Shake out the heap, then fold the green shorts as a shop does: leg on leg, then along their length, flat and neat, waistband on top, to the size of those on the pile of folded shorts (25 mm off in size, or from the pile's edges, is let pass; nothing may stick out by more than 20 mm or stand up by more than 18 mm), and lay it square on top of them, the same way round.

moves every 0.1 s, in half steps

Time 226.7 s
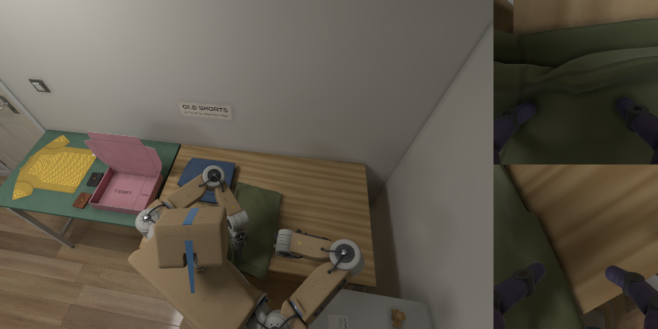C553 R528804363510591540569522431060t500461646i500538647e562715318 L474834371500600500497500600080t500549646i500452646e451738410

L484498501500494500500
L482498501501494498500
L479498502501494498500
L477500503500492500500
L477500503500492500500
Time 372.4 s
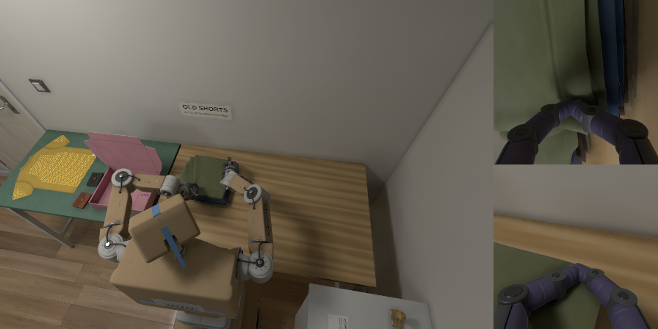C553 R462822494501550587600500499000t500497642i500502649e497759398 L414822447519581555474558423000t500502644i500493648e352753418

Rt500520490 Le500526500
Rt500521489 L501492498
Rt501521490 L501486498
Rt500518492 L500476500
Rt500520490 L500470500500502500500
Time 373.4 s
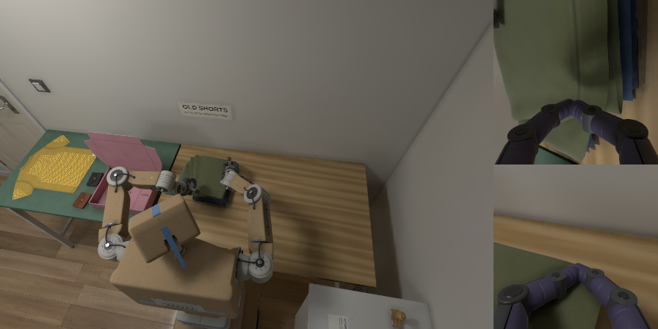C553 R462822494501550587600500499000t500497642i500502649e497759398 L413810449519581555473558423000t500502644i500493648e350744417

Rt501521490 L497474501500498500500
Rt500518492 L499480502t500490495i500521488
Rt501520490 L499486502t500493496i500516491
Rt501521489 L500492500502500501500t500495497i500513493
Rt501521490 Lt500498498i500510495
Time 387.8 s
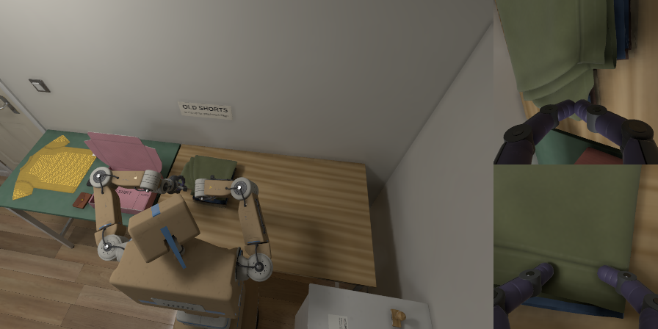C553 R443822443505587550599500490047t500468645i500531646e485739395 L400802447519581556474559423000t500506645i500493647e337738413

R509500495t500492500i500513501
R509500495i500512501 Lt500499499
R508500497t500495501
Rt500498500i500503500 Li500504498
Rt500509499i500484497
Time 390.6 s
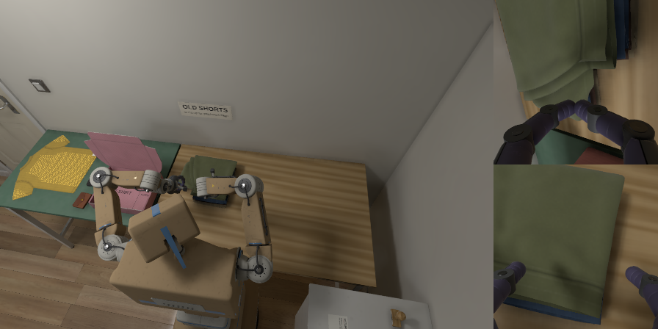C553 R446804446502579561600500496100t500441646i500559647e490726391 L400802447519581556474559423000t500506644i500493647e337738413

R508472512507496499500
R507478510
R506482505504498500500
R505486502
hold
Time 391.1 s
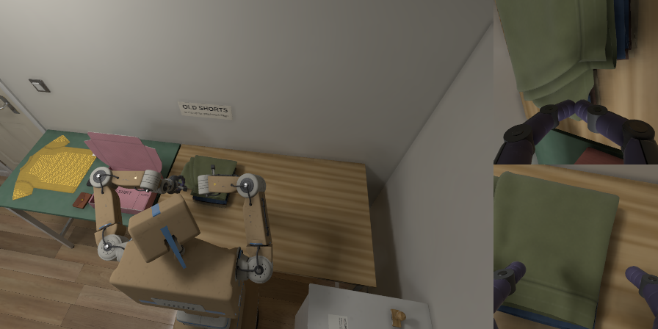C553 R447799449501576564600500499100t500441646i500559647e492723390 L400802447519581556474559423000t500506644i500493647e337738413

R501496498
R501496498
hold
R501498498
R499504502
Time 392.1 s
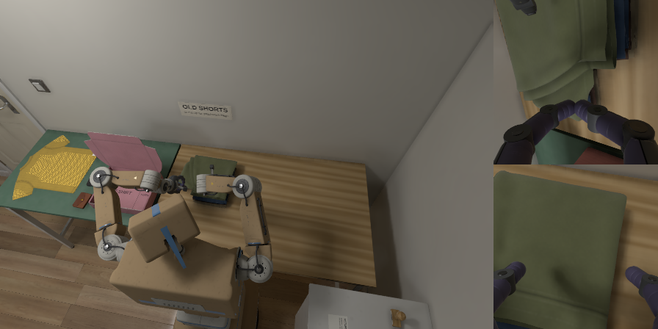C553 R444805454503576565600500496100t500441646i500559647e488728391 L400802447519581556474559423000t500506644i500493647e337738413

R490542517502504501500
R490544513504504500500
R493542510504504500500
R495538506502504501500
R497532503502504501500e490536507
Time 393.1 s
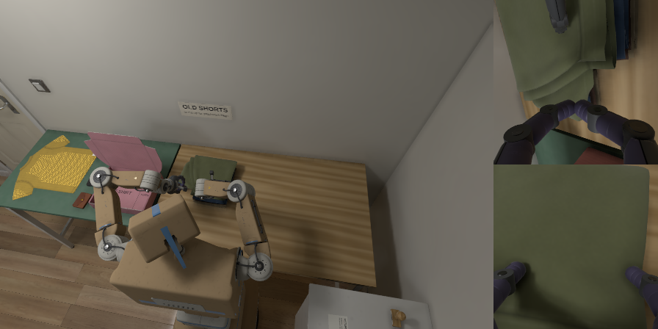C553 R442821458506574567600501491100t500441646i500559647e481743395 L400802447519581556474559423000t500506644i500493647e337738412

hold
R501496498
R503488499i500499500
R503478499503500499500
R503468503
R505464509504500500500
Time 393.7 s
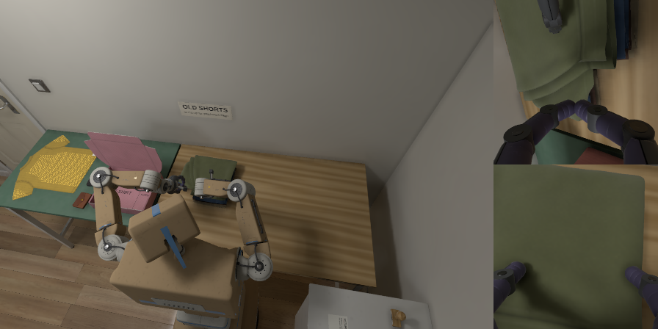C553 R442818459506574567600500491100t500441646i500558647e481741394 L400802447519581556474559423000t500506644i500493647e337738412

R508466517504500500500
R508470526507500499500
R509482533507500499500
R510496535506500501500
R510514531506500501500
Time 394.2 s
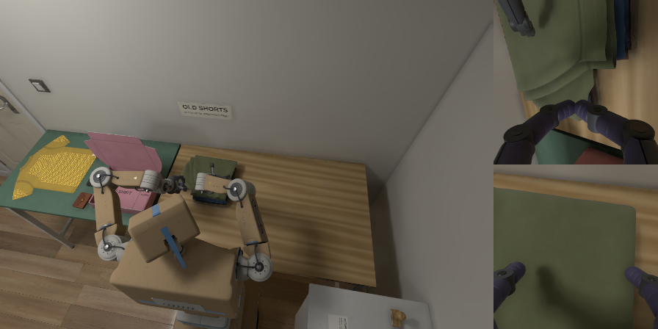C553 R444813468506570571600501490100t500441646i500558647e482741394 L400802447519581556474559423000t500506644i500493647e337738412

R508524526506500501500
R506528516504500500500e501538507
R504530506504500500500e503540508
R504526502504500500500e500530504
R503520499e497520501
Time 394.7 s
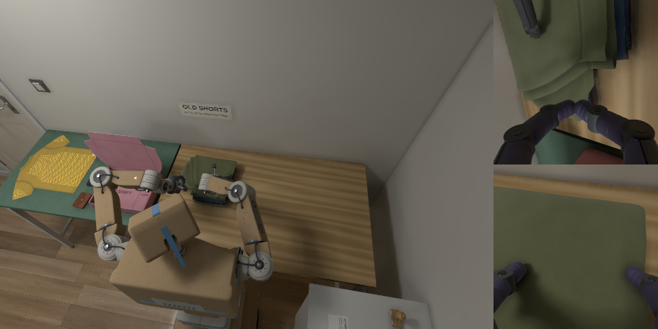C553 R445821471507567574600500490100t500441646i500558647e482748396 L400802447519581556474559423000t500506644i500493647e337738412

R501510498e499516502
Re500508500
hold
R503496497
R503488499503500499500
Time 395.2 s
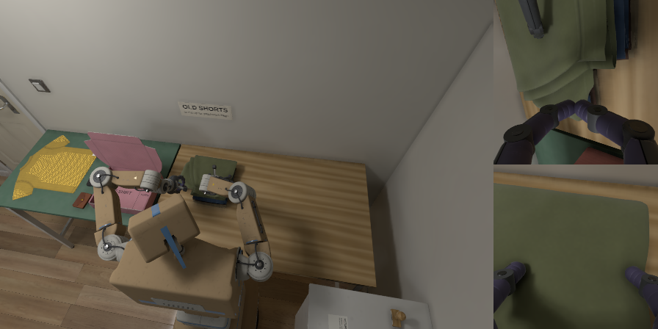C553 R445821472507567574600500490100t500441646i500558647e482749396 L400802447519581556474559423000t500506644i500493647e337738413

R502478501 Lt500499500
R503468503503500499500
R506464507504500500500
R506464516506500501500 Lt500499499
R508470526506500501500
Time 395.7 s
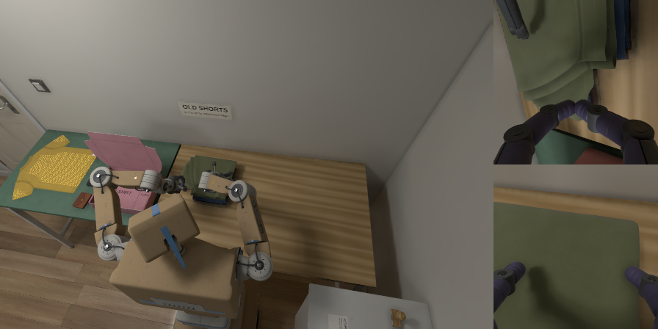C553 R445814474507564576600500491100t500441646i500558647e483745395 L400802447519581556474559423000t500507644i500493647e337738413

R510482531507500499500
R511496534507500499500e498526504
R510514531507500499500e498540504
R508524526507500499500e496542505
R506528516506500501500e500540504
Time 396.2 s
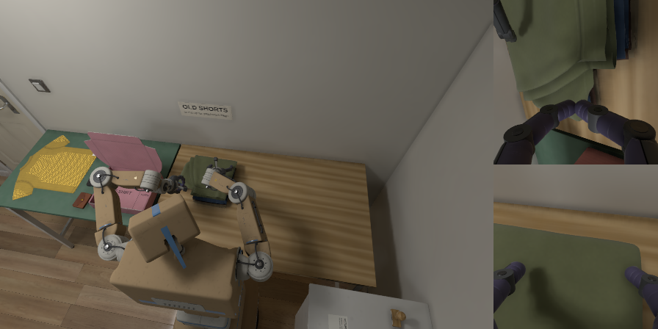C553 R447816484508560580600500490100t500441646i500558647e482751396 L400802447519581556474559423000t500507644i500493646e337738412

R504530506506500501500e501538503
R504528502
R503518499
R502508496502498501500
hold
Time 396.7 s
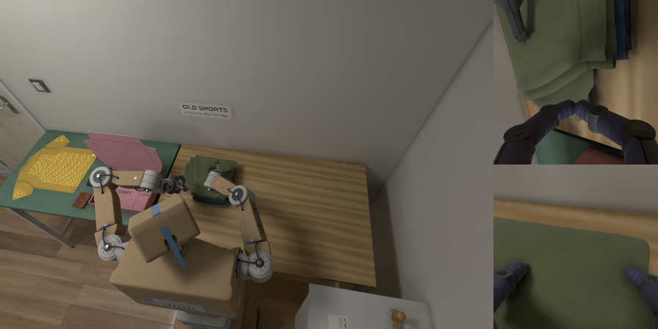C553 R448822485508558581600500490100t500441646i500558647e482757396 L400802447519581556474559423000t500507644i500493646e337738412

hold
hold
hold
R502492496501502503500
R502482496502502505500
R503478497501502507500
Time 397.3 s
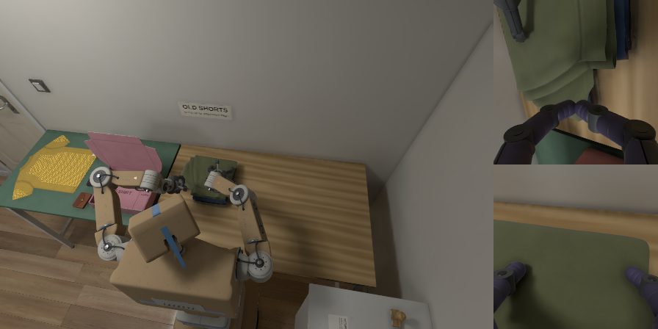C553 R448820485507557582599502490100t500441646i500558647e483756396 L400802447519581556474559423000t500507644i500493646e337738412

R503476497500502509500
R504474495502502510500
R505474494502502510500
R505474494502502510500
R506470492501504512500
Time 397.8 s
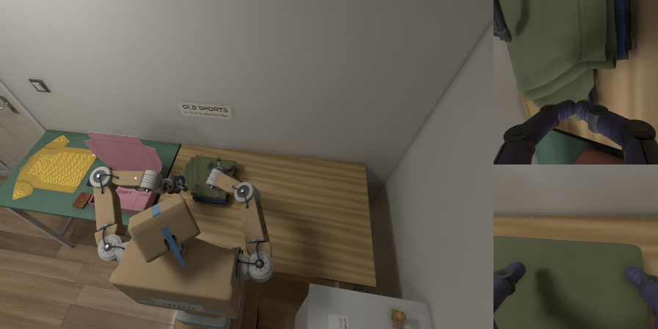C553 R448814484504556583599511488100t500441646i500558647e488752397 L400802447519581556474559423000t500507644i500493646e337738412

R507468490502504514500
R509466489502504514500
R510466487502504514500
R511466485503504517500
R515464482502506519500 Lt500498500
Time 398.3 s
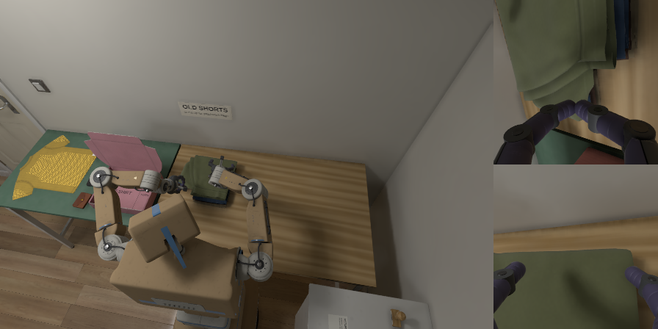C553 R450806482499555584596525485100t500441646i500558647e496748397 L400802447519581556474559423000t500507644i500493646e337738412

R518464480502506521500
R521466474503506521500
R522468471505506522500
R525470470504506524500
R527472466504506526500
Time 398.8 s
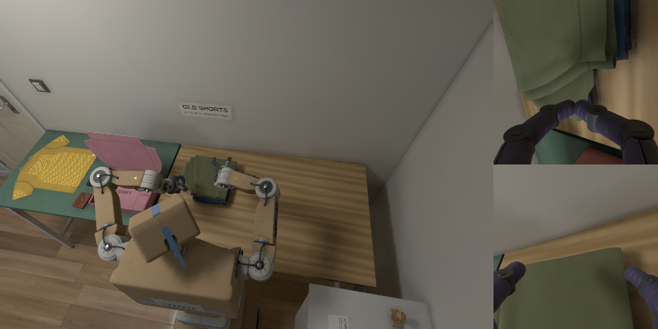C553 R455798475493551586587545481100t500441646i500558647e510744396 L400802447519581556474559423000t500506644i500493647e337738412

R528476462504508526500
R532480460504508526500
R533484456504508526500
R534488454504508526500
R533494451505508528500 Lt500499499
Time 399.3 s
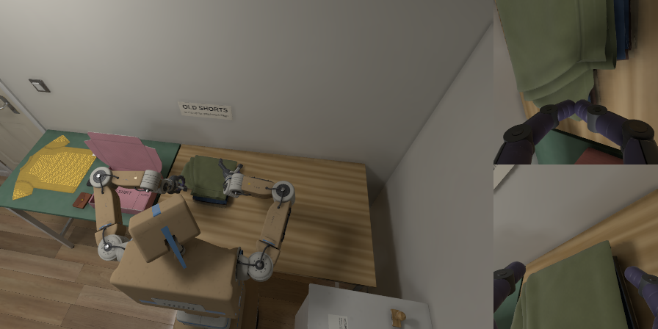C553 R464793463487544589570567477100t500441646i500558647e529747390 L400802447519581556474559423000t500506644i500493647e337738412

R532500453505508528500
R532504453504506526500
R532508453504506526500
R529512456504508526500
R526516457504508524500
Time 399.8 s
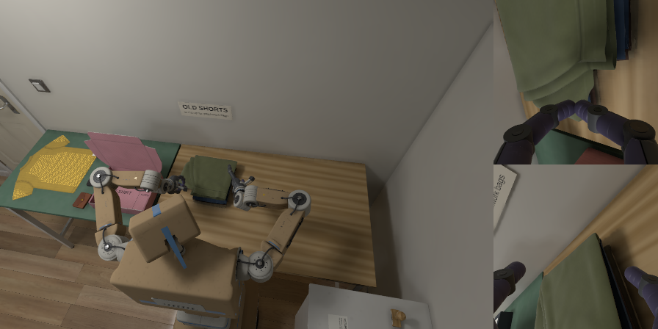C553 R472795453483538591552582476100t500441646i500558647e540753384 L400802447519581556474559423000t500507644i500493647e337738412

R521516459505506522500
R516514465504504520500
R512514468502502519500e537552458
R512512473503502517500e525568465
R514510478506504516500e505580474
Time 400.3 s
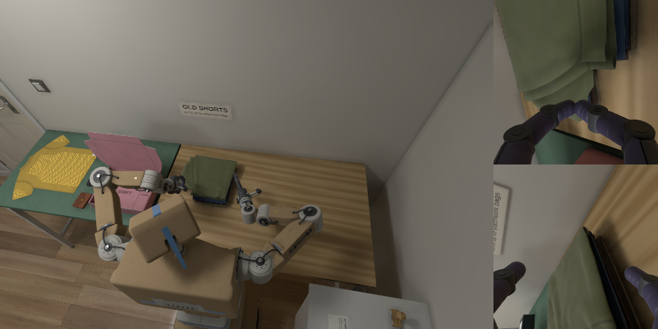C553 R476800443480533592534591475100t500441646i500558647e552766373 L400802447519581556474559423000t500507644i500493647e337738412

R517514482506504516500e494588480
R515520481506506516500e488588477
R515522481506506516500e486576478
R510522483507506514500e489558480
R507522484508504512500e490544482
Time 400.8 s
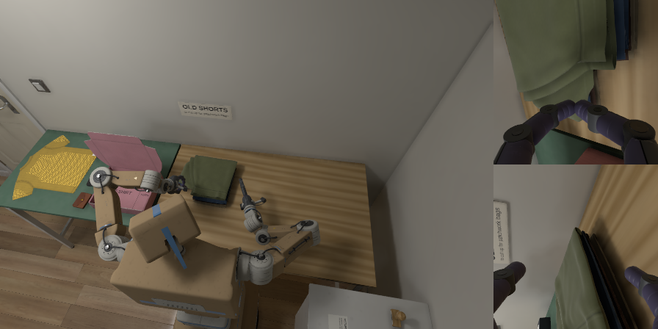C553 R481806438480527594519595477100t500441646i500558647e550787366 L401802447519581556474559423000t500507644i500493647e337738412

R505520485506504511500
R502520486504504511500
R501516487504504511500e496528480
R501516487502504510500e499526478
R503514488501502507500e498520479
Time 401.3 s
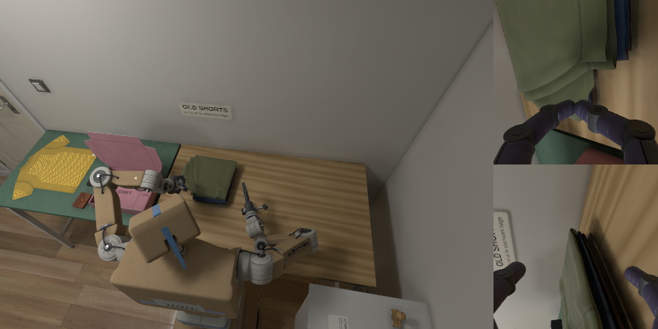C553 R482811435481523595509597479100t500441646i500558647e549794362 L401802447519581556474559423000t500507644i500493647e337738412

R501514489501502507500e499518482
R500512491503502508500e499518484
R499508493
hold
Lt500498500
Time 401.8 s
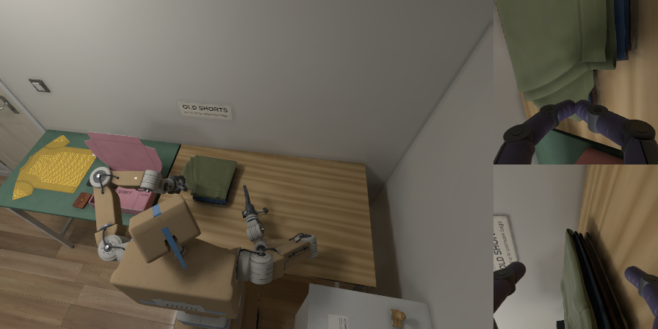C553 R482815434481521596504598480100t500441646i500558647e548797358 L401802447519581556474559423000t500506644i500493647e337738412

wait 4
R496498498
hold
hold
L495496506t500499499
L493496516503498499500e490502498
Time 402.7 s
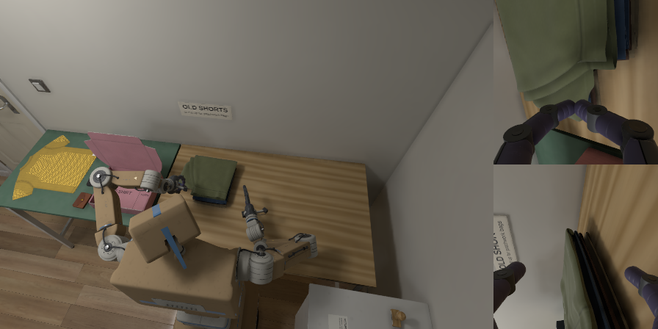C553 R482815434481520596504598480100t500441646i500558647e548798358 L400802448519581556474559423000t500506644i500493647e336738412

L489496524505498498500e487494494
L487496529507498499500e485494493
L484498535508498497500e483504494
L484502541508496497500e484512497
L483506543511496496500
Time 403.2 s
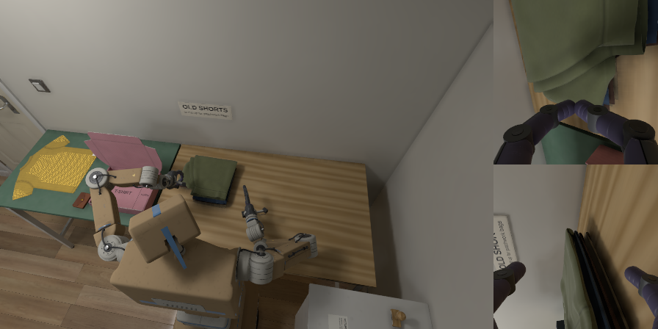C553 R482815434481521596504598480100t500441646i500558647e548797358 L397802457518577561477563426000t500507644i500493647e333738411

L482510544512496497500
L483516543512496497500
R499496497 L484522539513496495500
L488528532515496496500
L490532526514496498500
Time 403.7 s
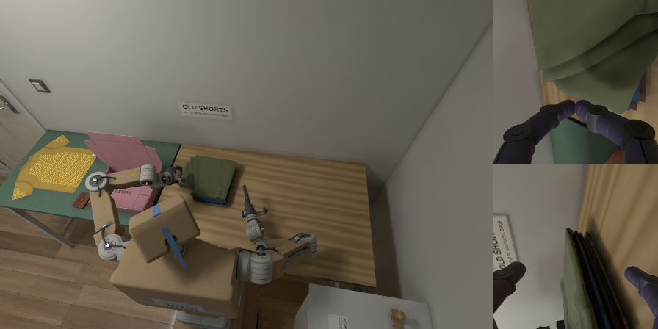C553 R482815434481521596504598480100t500441646i500558647e548798358 L393808469518570569482572433000t500507644i500493647e329746411

L493532519512496497500
L495530511511496496500
L498526505508496497500
L499522502506498496500
L500520500505498498500
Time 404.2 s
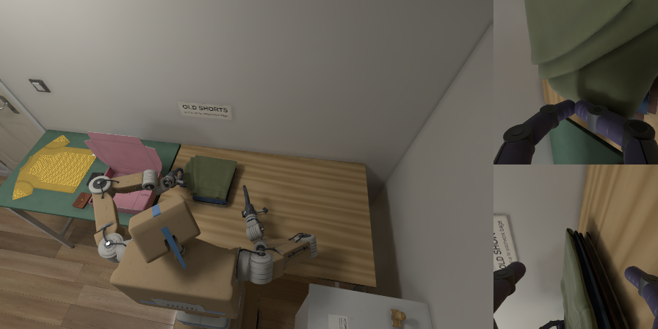C553 R482815434481521596504598480100t500441646i500558647e548798358 L392817473517563576486578439000t500507644i500493647e327756411

L498514499504498500500t500498500
L501506498503500499500t500492497i500515494
Lt500481490i500531482
Lt500471482i500543467
Lt500471481i500544465
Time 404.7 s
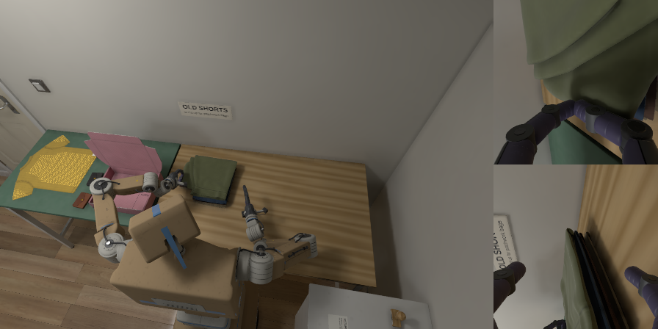C553 R482815434481521596504598480100t500441646i500558647e548798358 L392819473517562577487579440000t500504644i500495646e326757411

Lt500471481
Lt500472482
L499498497i500545465
L499502497
L501504498t500472482i500546464
L501506498
L501506498e504500502
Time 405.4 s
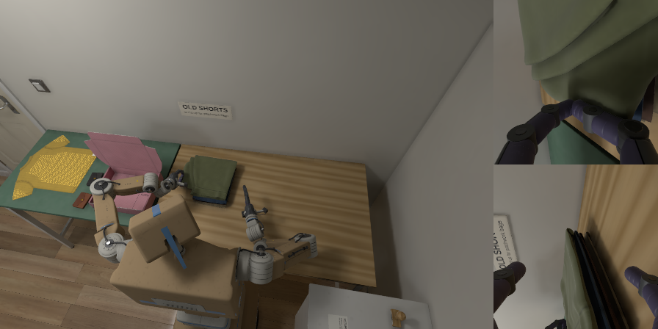C553 R482815434481521596504598480100t500441646i500558647e548798358 L392820473517562577487579440000t500503644i500494648e326758411

L499506497
L501506498t500472481
L499506497i500547463
L501506498
L501508498
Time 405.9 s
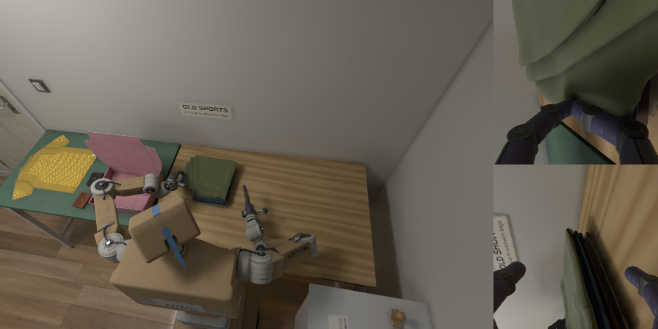C553 R482815434481521596504598480100t500441646i500558647e548797358 L392822473517562577487579440000t500502644i500494648e327758411

L499506497
L499496497
hold
hold
hold
hold
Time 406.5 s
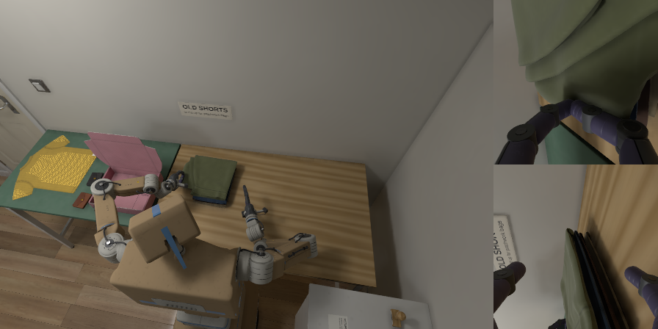C553 R482815434481521596504598480100t500441646i500558647e548797358 L392822473517562577487579440000t500502644i500493648e327758411

hold
L501488498
L500474500
L501464503
L500460509
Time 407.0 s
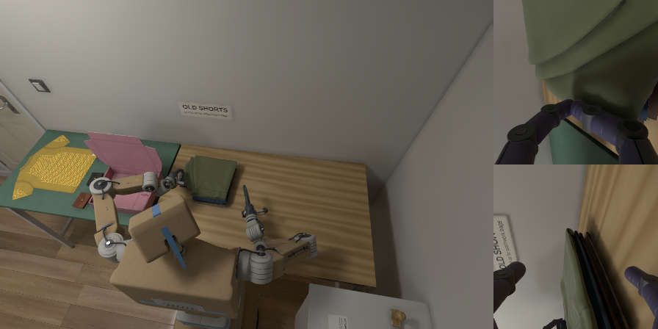C553 R482815434481521596504598480100t500441646i500558647e548797358 L392817474517562577487579440000t500502644i500493648e327756411

L505460518
L507462527502500501500
L508474535
L507490538t500487494i500526485
L506510536t500489494i500523486e519504507
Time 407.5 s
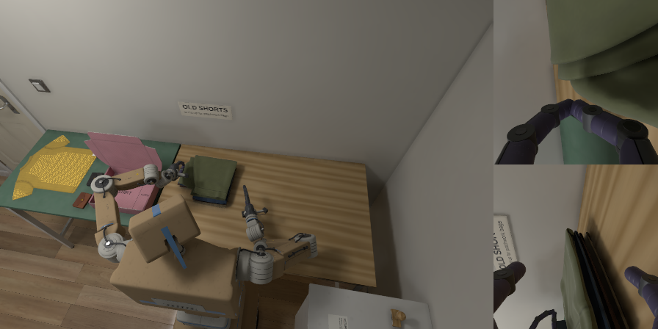C553 R482815434481521596504598480100t500441646i500558647e548798358 L394813484517562577487579440000t500503645i500493648e331754412

L506524531t500494496i500516491
L503532521t500497497i500511494
L501536512t500494496i500514493
L500532504t500499499i500506497
L500526500t500493497i500516493
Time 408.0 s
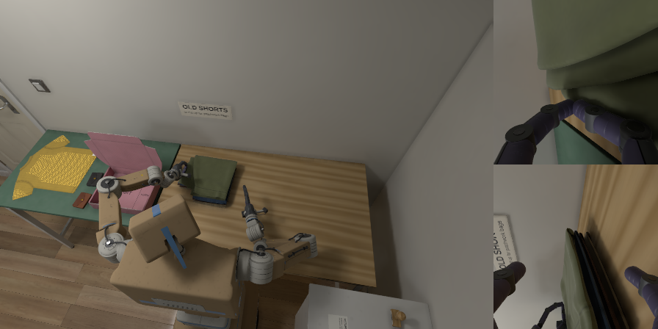C553 R482815434481521596504598480100t500441646i500558647e548798358 L395820488517561577487579440000t500504644i500492648e332758413

L499516497t500482491i500532481
Lt500474482i500545465
Lt500474482i500547463
Lt500476483i500548463
Lt500477484
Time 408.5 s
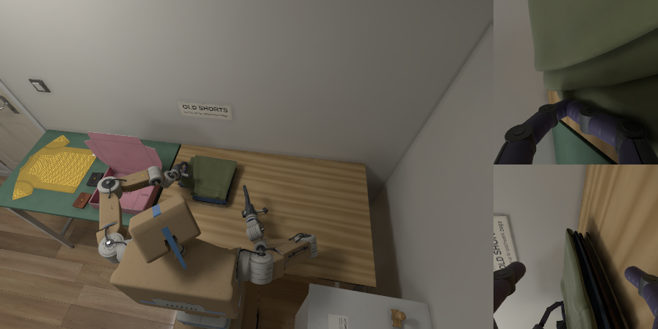C553 R482815434481521596504598480100t500441646i500558647e548797358 L395822488517561577487579440000t500499642i500491648e333759413

Li500549462
L499492497t500476484
L499482497i500549462
L502474501
L505470504
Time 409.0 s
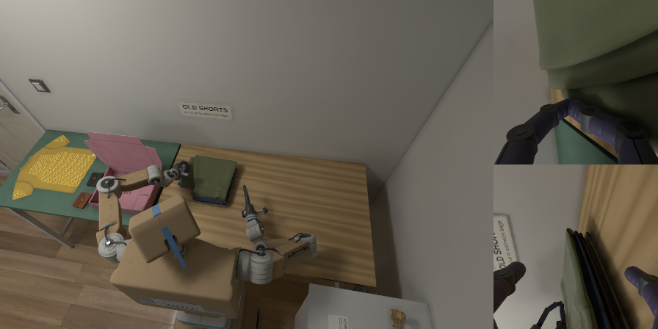C553 R482815434481521596504598480100t500441646i500558647e548798358 L395819488517561577486579440000t500500643i500492649e332758413

L508466510
L512464517
L517468525e531480510
L522472534
L526480538t500495497i500519489
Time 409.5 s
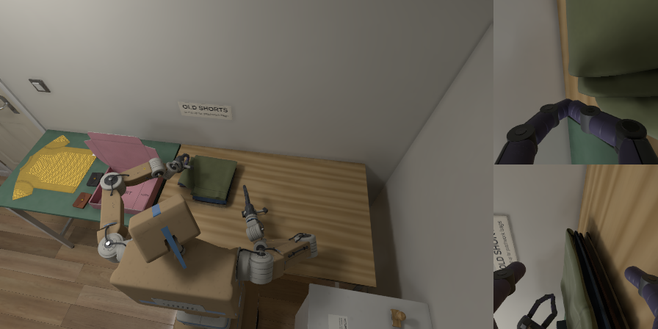C553 R482815434481521596504598480100t500441646i500558647e548797358 L399811495517561577487579440000t500500643i500492649e338754415

L527492541t500498499i500515492
L527502541t500499498i500513493
L525512538t500496497i500515492
L520520529t500500499i500507496
L514526522t500501500i500505497
